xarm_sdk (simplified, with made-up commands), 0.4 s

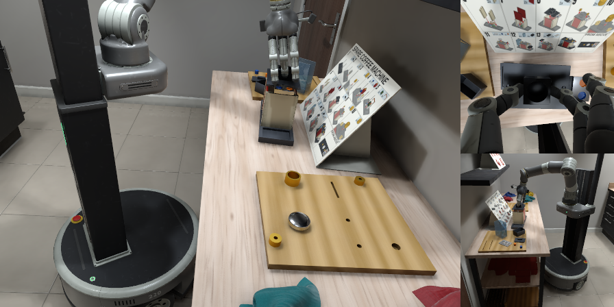R 497 -230 1005, 17 -16 -97, -61 -79 3, 45, tips 0 -36 175, 30 95 176, 0 32 177, -30 95 176. Base. Camera -188 -994 1329, 46 69 -55, 86 -51 8
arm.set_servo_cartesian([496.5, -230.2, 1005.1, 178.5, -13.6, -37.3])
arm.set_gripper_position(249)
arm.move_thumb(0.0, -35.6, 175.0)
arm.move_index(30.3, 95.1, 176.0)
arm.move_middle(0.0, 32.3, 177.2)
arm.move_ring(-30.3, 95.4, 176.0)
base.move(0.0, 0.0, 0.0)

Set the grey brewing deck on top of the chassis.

arm.set_servo_cartesian([496.7, -229.6, 1001.0, 178.1, -13.3, -37.2])
arm.set_gripper_position(166)
arm.move_thumb(0.0, -2.2, 162.2)
arm.move_index(30.3, 95.9, 175.8)
arm.move_middle(0.0, -16.8, 153.3)
arm.move_ring(-30.3, 95.7, 176.1)
